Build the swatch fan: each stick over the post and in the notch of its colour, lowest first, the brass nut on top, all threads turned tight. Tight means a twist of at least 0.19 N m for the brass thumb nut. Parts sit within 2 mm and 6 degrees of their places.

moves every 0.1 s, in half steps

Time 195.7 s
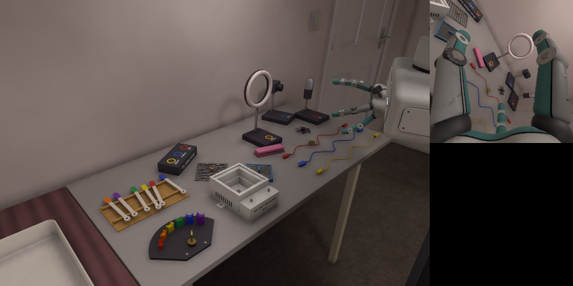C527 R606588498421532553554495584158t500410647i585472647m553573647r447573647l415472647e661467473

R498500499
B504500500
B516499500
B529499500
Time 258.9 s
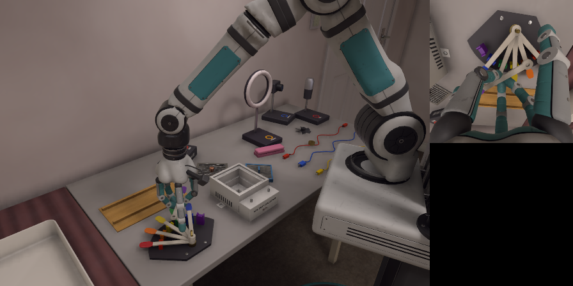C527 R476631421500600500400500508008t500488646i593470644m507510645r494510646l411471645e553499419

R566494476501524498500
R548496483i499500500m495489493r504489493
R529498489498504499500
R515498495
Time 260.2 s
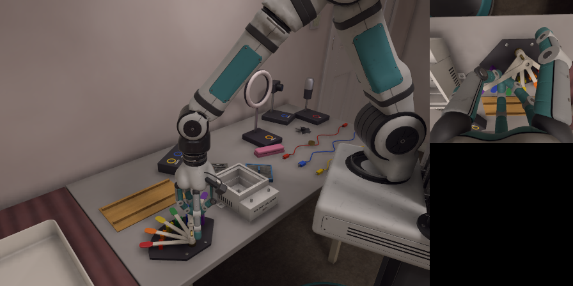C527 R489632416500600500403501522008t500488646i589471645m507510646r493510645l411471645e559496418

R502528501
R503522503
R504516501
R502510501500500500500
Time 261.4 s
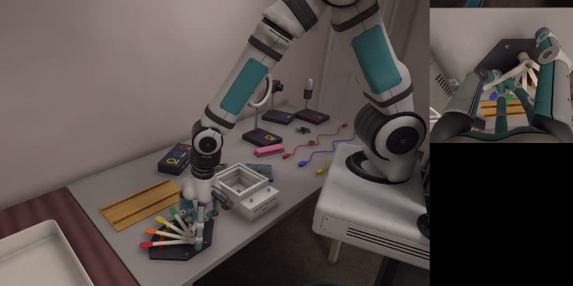C527 R490641416487599503403486521008t500488646i589471645m507510645r493510646l411471645e558496417

R504504499504500514500t500499500m500501500r500501500
R503502499501500509500r500501500
Rt500500499m501501500
Rt500500499m502502500r500501499
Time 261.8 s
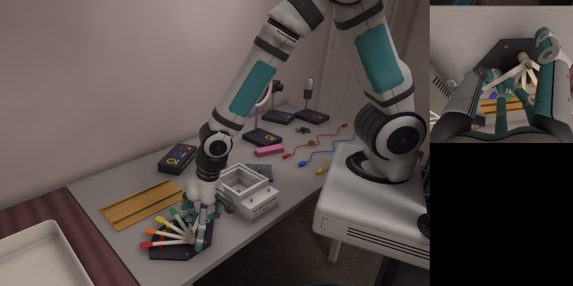C527 R490641416481598504404481521010t500486646i589471645m506510645r492511646l411471645e560496416

Rt500498500m503503501r498502500
Rt500497500m504505501r498503500
Rt500497500m505505502
Rm505505502
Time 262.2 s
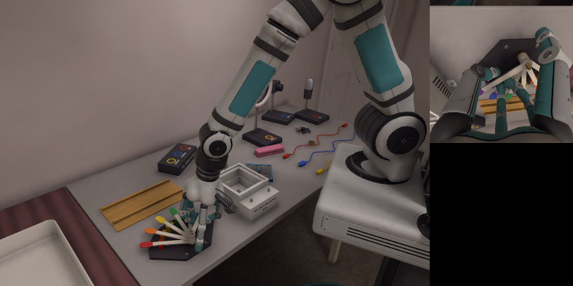C527 R490641416481598504404481521016t500483646i589471645m508512644r490513646l411471645e559496416

Rm505505503
Rm505505503
Rt500501500m505506503
R499498502m505506504
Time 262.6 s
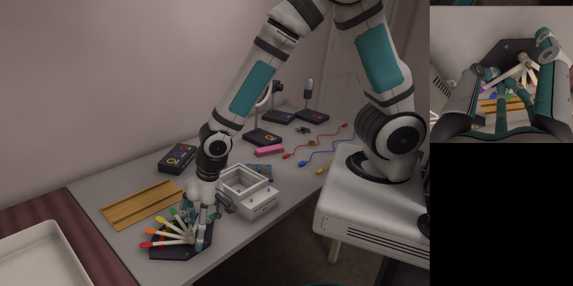C527 R490641416481598504404481521017t500483646i589471645m509512644r490513646l411471645e559496416

R499490502m505506504
R502480501501500498500m505506504
R502462501498500493500t500499500i503499499m502503502l497499499
R502442501496500486500i512496493m499499499r499501500l488496494
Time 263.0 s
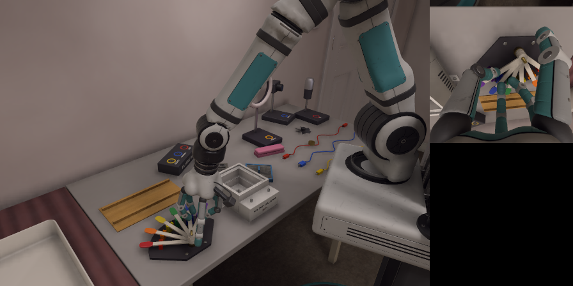C527 R490635416485599503404485521021t500483646i591470644m513518648r490514646l409470644e562494417

R501432503495500479500t500498501i513496492m498498499l487496492
R499434502495500477500i513496492m498498499r499501501l485495489
R500450500496500482500i511496492l488496491
R502468501i509497493r500501501l489497492
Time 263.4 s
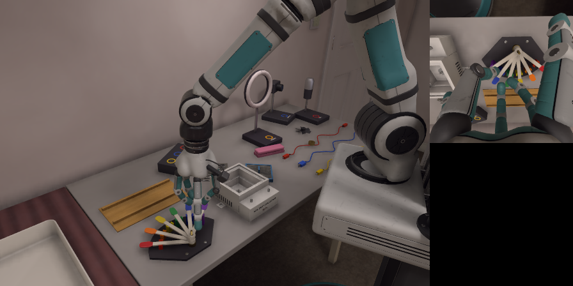C527 R490623416499600500402499521022t500481647i606465635m511516647r489515647l392465633e566492418

R502484501499500496500i508497494l494498496
Rl497499497
hold
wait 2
Rt500491503i497501502m505507503r495507503l503501503
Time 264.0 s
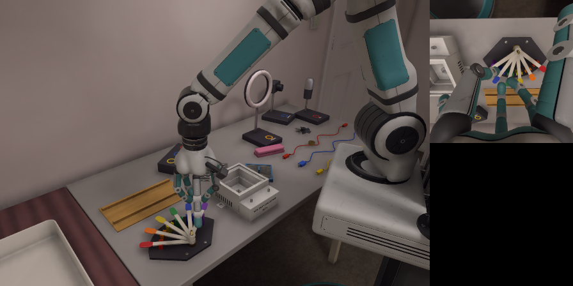C527 R490622416500600500402500522022t500481647i612463630m511516646r489515647l387463629e567492418

Rt500469507i489504509m518525507r482525507l511504509
Rt500449505i480507514m532544505r468544504l520507515
Rt500444498i477508514m536549497r464549497l523508514
Rt500457493m527537493r473537493l518506510
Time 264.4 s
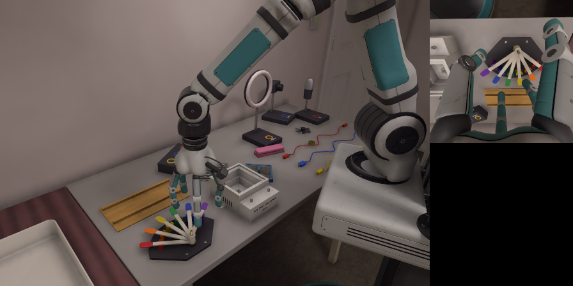C527 R490622416500600500402500522114t500434653i595469642m538553653r462552653l404469642e567492418

Rt500475493i490503505
hold
hold
hold
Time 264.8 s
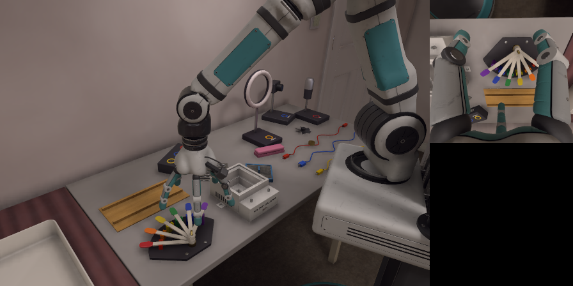C527 R490622416500600500402500522158t500410647i586472647m552572647r448572647l414472646e567492418

R502486501t500505500i498501500m499499500r500499500l502500500
R501472503499500502500t500511500i495502500m497496500r503496500l505501500
R502448507499498508500t500513500i492503500m495493500r505494500l508502500
R505430517500498513500t500510500i491503500m494492500r506492500l510503500
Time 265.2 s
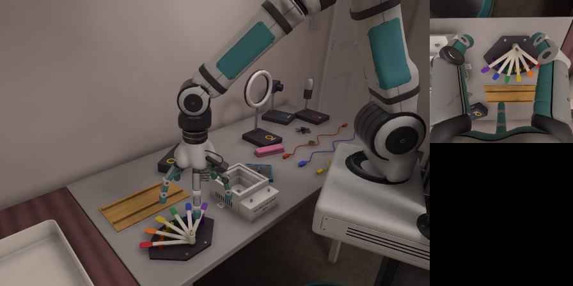C527 R489616416498600500402498521150t500419647i581474647m550568647r450568647l419473647e571490418

R503424541503496520500t500507500i490503500m494492500r506492500l510504500
R500430568505494527500t500505500i490503500m494491500r506491500l510504500
R498452590508492532500t500504500i490503500m494491500r506491500l510504500
R498474601510492531500t500504500i490503500m494491500r506491500l511503500
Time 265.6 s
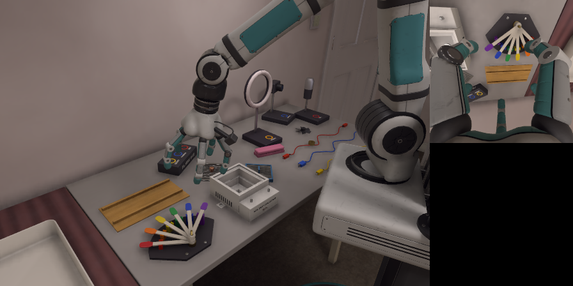C527 R488602430478598502404478516128t500427647i569478647m542558647r458558647l431478647e588486420

R501490606515492529500t500505500i490503500m493491500r506491500l511503500
R505498608522492529500t500507500i490503500m493491500r506491500l511503500
R516500605524492528500t500508500i490503500m493491500r506491500l511504500
R525500604527492526500t500508500i489504500m493491500r507491500l511504500
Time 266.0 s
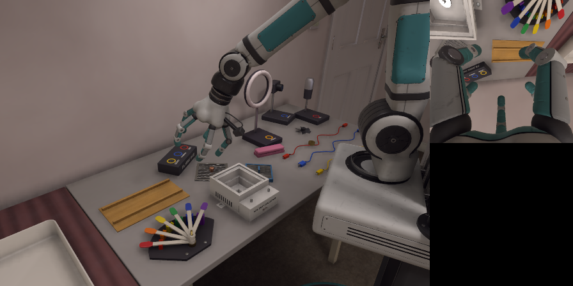C527 R489600453457590513410457506106t500435647i557481647m534548647r465548647l444482647e595485420

R534500601532494524500t500508500i489504500m493491500r507491500l511504500
R540502592531496519500t500508500i489504500m493490500r507491500l511504500
R534502567523496512500t500508500i489503500m493490500r507490500l511504500
R525502545517498506500t500509500i489503500m493490500r507490500l512504500
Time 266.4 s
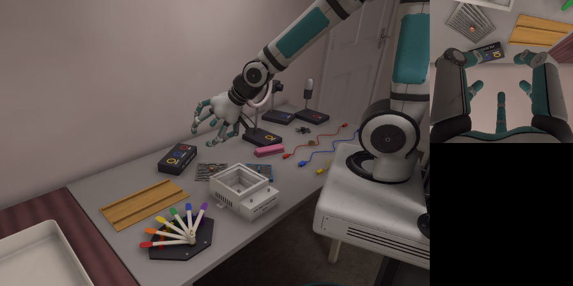C527 R495600471445579527417445493085t500443647i546485647m528538647r472539647l455486647e599485420

R520500534513500505500t500510500i488504500m493490500r507490500l512504500
R520500533511500504500t500511500i488504500m493490500r507490500l512503500
R520500533511500504500t500512500i489504500m497495500r504495500l506501500
R520498533511500504500t500512500i494502500m497495500r504495500l506502500
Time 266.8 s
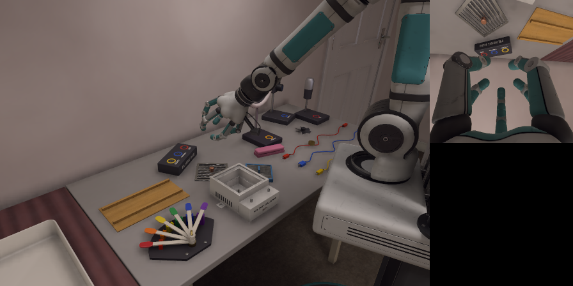C527 R498600478442574534419443487059t500455647i533489647m520527647r480528647l468490647e600485419

R533498550515500499500t500512500i496501500m498497500r503496500
R553500574520500490500t500506500i497501499m498498499r502498499l502501499
R563500586522500486500t500505498i491503496m494492496r506492496l509503496
R569498588522502485500t500502500i499500500m499499500r501499500l501500500
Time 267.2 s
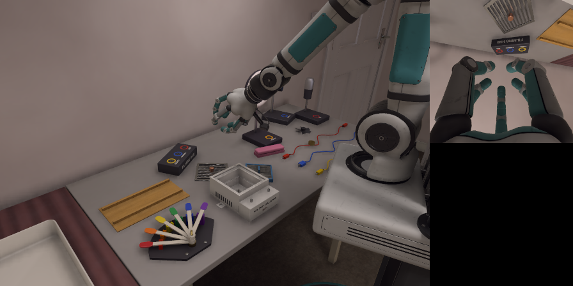C527 R508600492445571544417449478043t500468647i526492646m516523646r484523646l473492646e600485420

R574498585521502482500t500502500i499500500m499499500r501499500l501500500
R579498583520500479500t500507498i493502497m496494497r504494497l507502497
R585500579518500479500t500501501i502499501m501502501r499502501l498499501
R589500574518500479500t500501500l497499501
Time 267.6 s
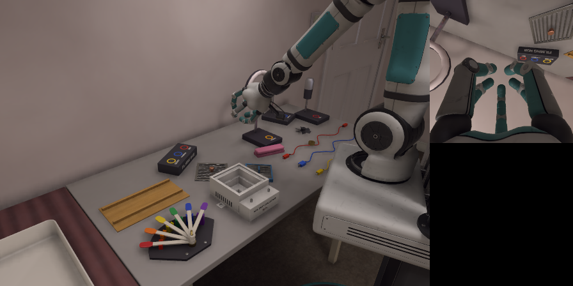C527 R524600510454571554411465471032t500473645i521493644m513518644r487518645l478493644e600485420

R593500567515500476500
R597500562509500474500
R596498559502500471500m501501500r499501500
R597496557492500468500i501500500
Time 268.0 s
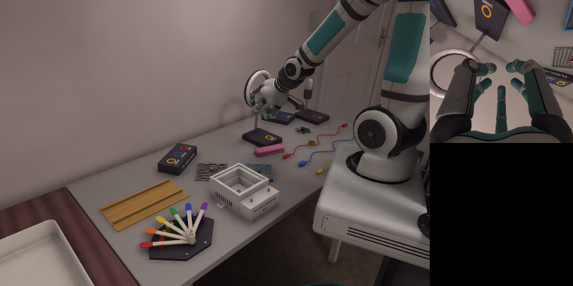C527 R544600523468574559406484468040t500472646i526491647m516523647r484523647l473491646e600485421

R600496554484498467500
R600496552477496469500
R599498550475494470500
R600498548474494472500
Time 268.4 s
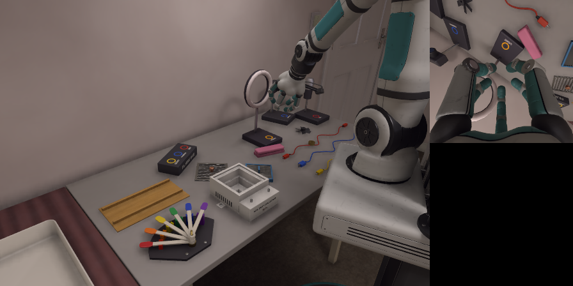C527 R565600534485588546406501466041t500472646i527491647m517523647r483523647l473491646e599485427

R601498544473492476500
R602498542471492479500
R601508540470492483500
R597524536469492487500
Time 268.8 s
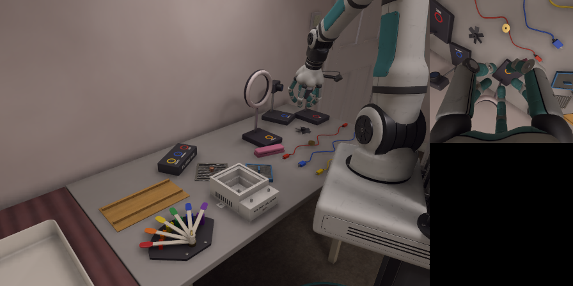C527 R587601543496597525409508459041t500472646i527491647m517523647r483523647l473491646e599488440

R583550529467492493500
R560574521468494495500
R535586514476496496500
R515582505486498497500
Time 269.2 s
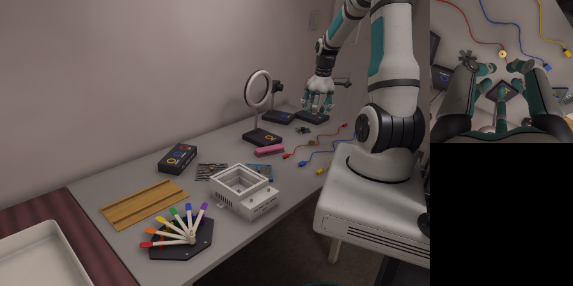C527 R601613547500600504412502453041t500472646i527491647m517523647r483523647l473491646e601496461

R504562499
R501538498500500500500
R501518498
hold
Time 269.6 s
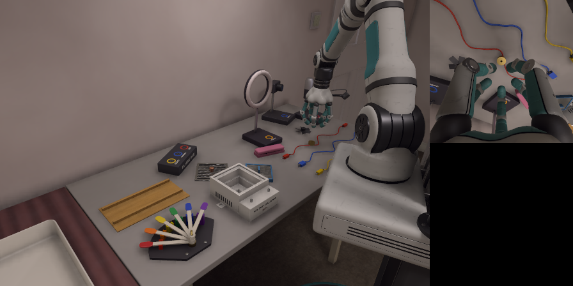C527 R602626548500600500412500453041t500472646i527491647m517523647r483523647l473491646e602500468

hold
R499498497
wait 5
R499498497
hold
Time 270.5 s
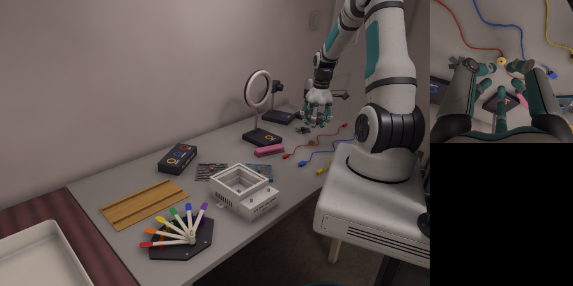C527 R602626548500600500412500453041t500472646i527491647m517523647r483523647l473491646e601500468

hold
R499510497
R499522497
R500538500
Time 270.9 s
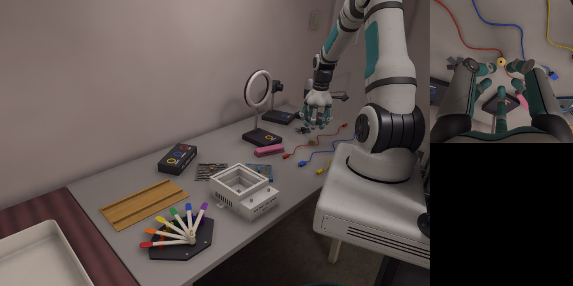C527 R602629547500600500412500453041t500472646i527491647m517523647r483523647l473491646e601501469

R500550500
R500556500
R498556499
R499550497
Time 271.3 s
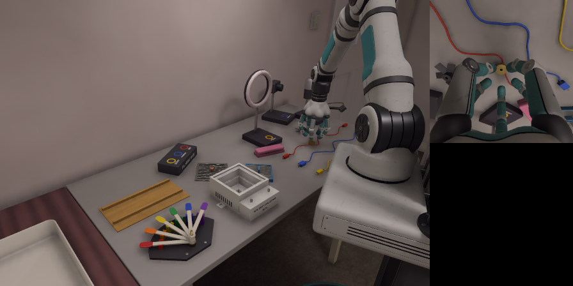C527 R602641548500600500412500453041t500472646i527491647m517523647r483523647l473491646e601506476

R501542498
R501532498
R501520498
R501508498
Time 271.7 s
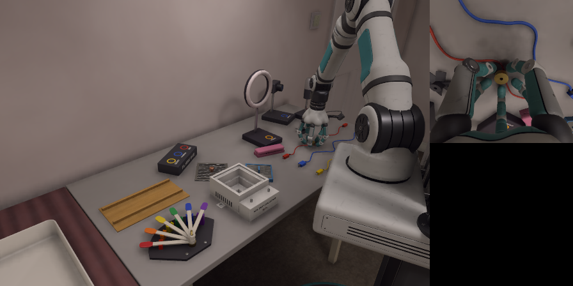C527 R602648548500600500412500453041t500472646i527491647m517523647r483523647l473491646e601510480

hold
hold
R499498497t500502501i496502500m498497500r502497500l503501500
Rt500504501i495502500m497496500r503495500l504501500
Rt500504500i495502500m497496500
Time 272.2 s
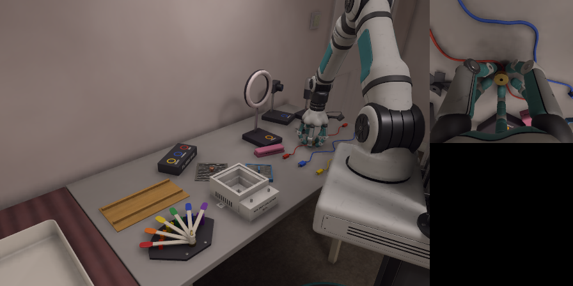C527 R601649548500600500412500453037t500473647i525492647m516521647r485522647l475492646e601510480

R501498498t500506500i494502500m497496500r503495500l504502500
Rt500506500i494502500m497496500r503495500l504502500
Rt500505500i494502500m497496500r504495500l504502500
Rt500506500i494502500m497496500r504495500l505501500
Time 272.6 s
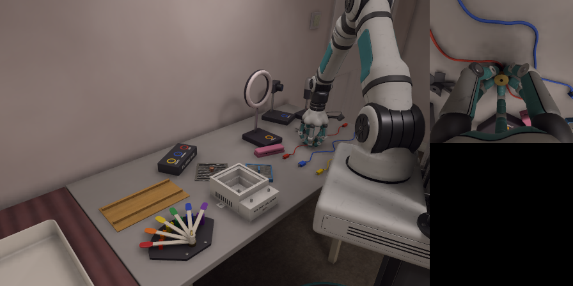C527 R602649548500600500412500453026t500479647i519494647m512517647r487517647l479494647e601510480

Rt500501500i499500499m497495500r501499499l505501500
Rt500500499m500499499l505501500
Rt500505497i493502496m497495497r505494496l504501498
Rt500511495i485505493m493490493r509488493l510503494
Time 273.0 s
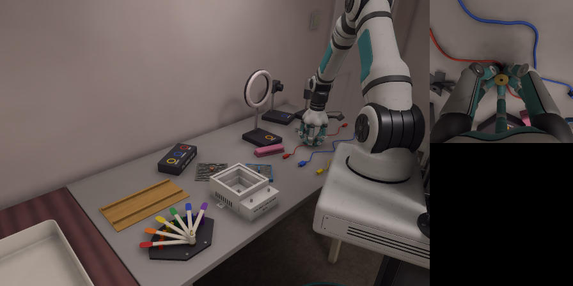C527 R602649548500600500412500453024t500480647i519494647m512516647r488517647l482494647e601510480

Rt500515494i480507490m489486491r512484491l515505491
Rt500512495i484506492m491488493r509486492l512504493
Rm492488493r510486492l513504493
Rt500511494l513504492
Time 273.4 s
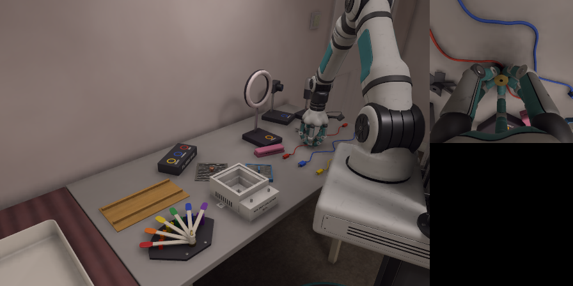C527 R602649548500600500412500453022t500481647i517494647m510515647r489516647l482495647e601510480

Rm492487492r510485491l514504492
Rt500512494i484506491
R501492498r510484491
R501482498m491486491r510484490l515504491
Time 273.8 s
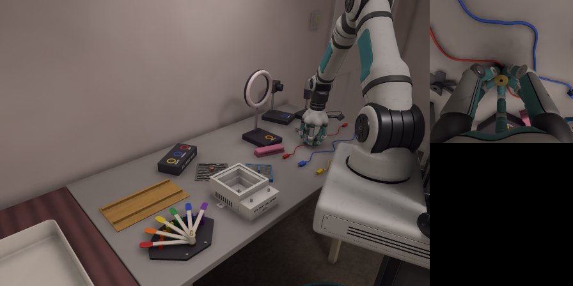C527 R602648548500600500412500453022t500482647i517494647m511515647r489516648l482495646e601510480

R501460498t500513493i483507490
R499436497502498501500r511483490
R499414497508494501500r511483489l516505491
R501398498517490500500i482507490m490485490
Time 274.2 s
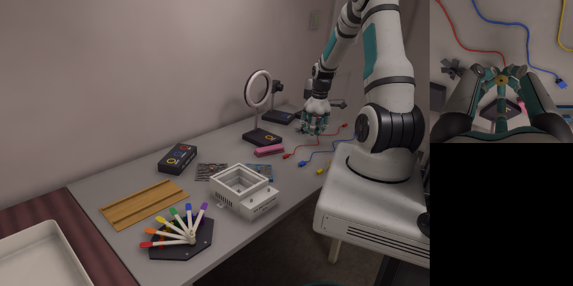C527 R601633548500600505413502450022t500482647i517494647m511515647r489516648l482495646e601503472

R498392495524486498500t500514492i481507489m489484489r512481488l518505489
R492392493527480497500
R482398490527476497500m490484489
R467410484525474496500
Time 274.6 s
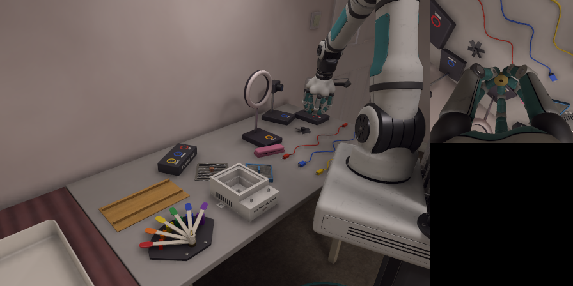C527 R599610547500597525422515439021t500482647i517495647m510515647r489516648l482494646e601491451

R450430480522472497500
R434450477522470497500
R423470473524470498500
R418486469523470500500
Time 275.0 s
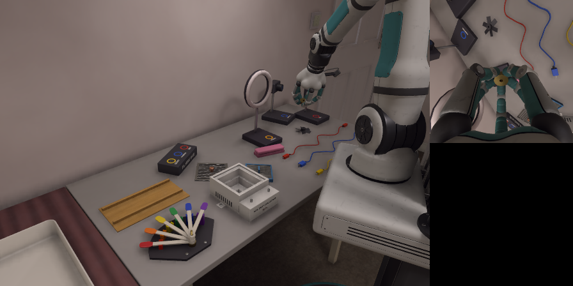C527 R583600542494591541438529427021t500482647i517494647m510515647r489516647l482494646e599487434

R416498466523470500500
R417500465523470502500
R418500461523470502500
R419500459525470502500
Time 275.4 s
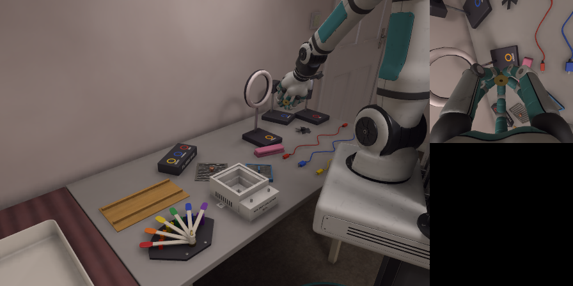C527 R565600534484582554455543421021t500482647i517494647m510515647r489516647l482494646e599485425

R420500457524470504500
R418500454524470504500
R415502453520470503500
R408502449515468501500
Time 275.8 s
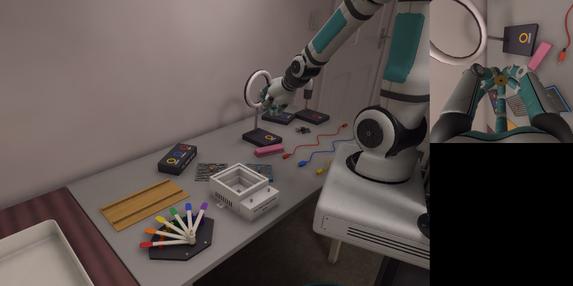C527 R549600526470573561470554421021t500482647i517494647m510515647r489516647l482494646e600485420

R403500445509466499500i482508489m491483489r511481488l518506489
R404498441505466498500
R407500438504466495500
R411500433504466495500
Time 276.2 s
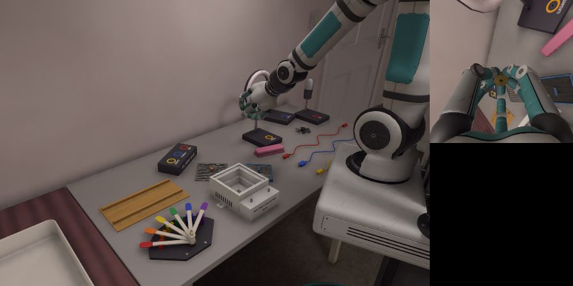C527 R527600511456571555495560420021t500482647i517495647m510515647r488516647l482495646e600485420

R415500428504466495500
R420498421504466495500
R425498417506466496500
R429500413505466498500
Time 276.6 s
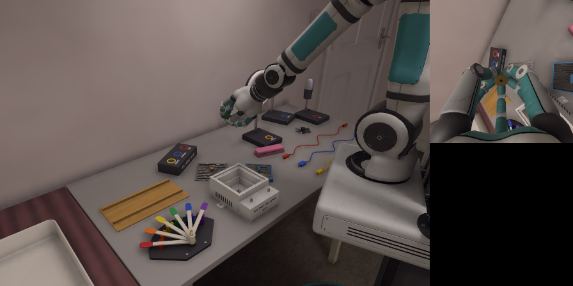C527 R510600494446570546518563424021t500482647i517495647m510515647r488516647l482495646e600485419

R434500411504466495500
R438498406503466492500
R441496407500466489500
R446498411497468484500
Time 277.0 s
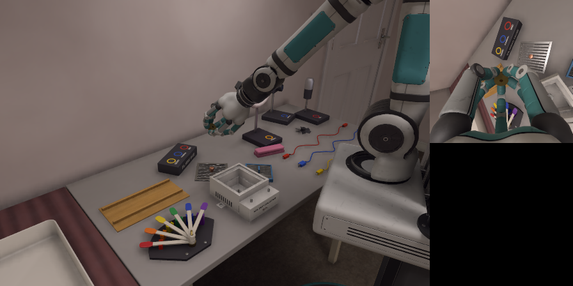C527 R499600477441573534537563432021t500482647i517495647m510515647r488516647l482495646e601485419

R450498413495468479500
R452498413493470476500
R456498413493470476500
R463496413496470475500
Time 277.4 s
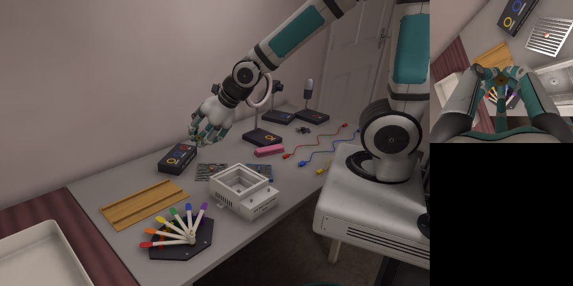C527 R489601458448583519562552441021t500482647i517495647m510515647r488516647l482495646e597485420

R471496414496470475500
R480498412496470475500
R484498412496470475500
R491496412498470476500
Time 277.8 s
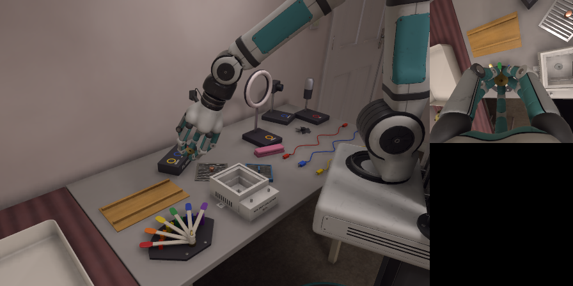C527 R484601436463593506584536459021t500482647i517495647m510515647r488516647l482495646e592486420

R497498412498468476500
R504500410498470476500
R508508410500472477500t500514493i482509490r510480488
R509522408500472475500
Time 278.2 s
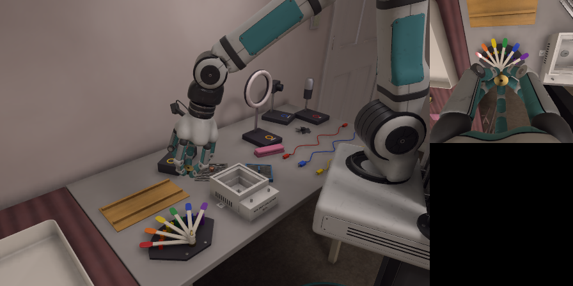C527 R485602415480598501596520480021t500482647i517495647m510515647r488515648l482495646e585486418

R508546418501476473500
R506572434501480473500
R504584457499486478500
R503582480498492487500
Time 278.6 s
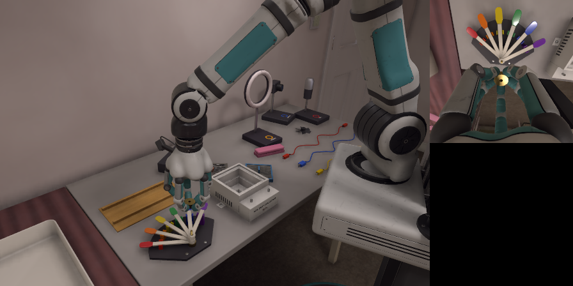C527 R486618403498600500600502493021t500481647i517495648m510515647r488515647l482494646e569491414

R502566494500496494500
R504544499
R504522501
Ri482509489r512481488
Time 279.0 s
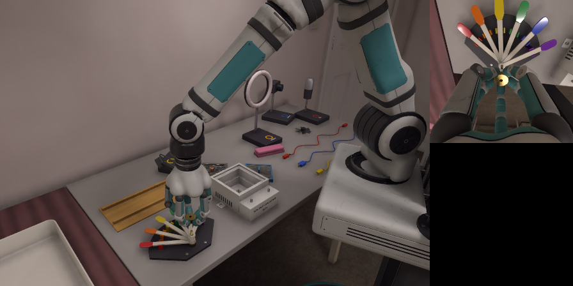C527 R486627402500600500600500494021t500481647i517495648m510515647r488515647l482494646e561495413

R502500501
hold
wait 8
R503498503t499514493m491484490l518507489
hold
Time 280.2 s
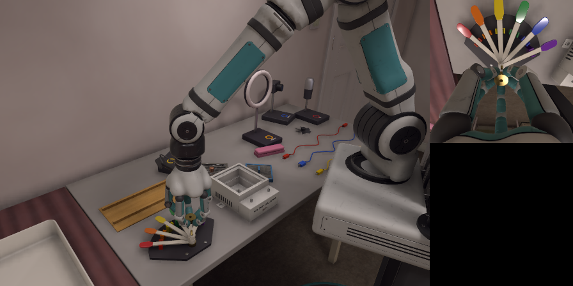C527 R486627402500600500600500494021t500482647i517495648m510515647r488515648l482495646e561495413

R504496501
Rt499514493i481508489
hold
R502500501
R502506501
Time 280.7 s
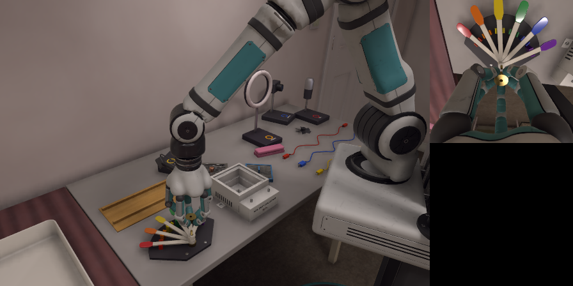C527 R487627402500600500600500494021t500482647i517495648m510515647r488516648l482495646e561495413

R504512501
R504520501
R501528503
R501526503
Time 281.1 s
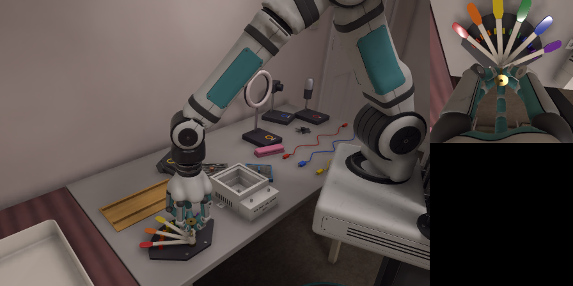C527 R487632403500600500600500494021t500482647i517495648m510515647r488516648l482495646e558497412

R502518501
R502512501
R504508501
R502504501
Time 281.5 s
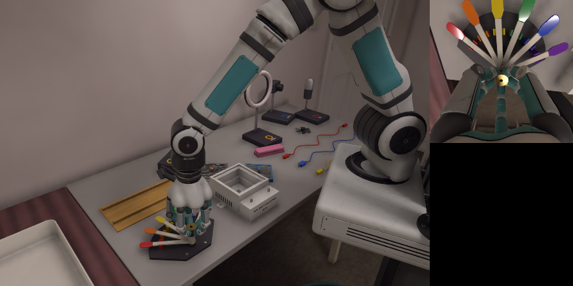C527 R487636403500600500600500494021t500482647i517495648m510515647r488516648l482495646e556498412

hold
hold
hold
R504502501
R504506501500502500500
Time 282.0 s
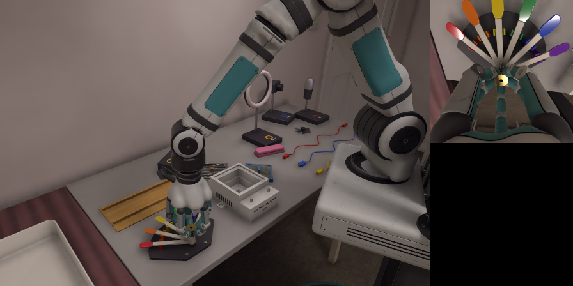C527 R487636403500600500600500494021t500482647i517495648m510515647r488516648l482495646e555498412

R502506501500512500500
R502502501500526500500
R502498501500556500500
R502498501500586500500
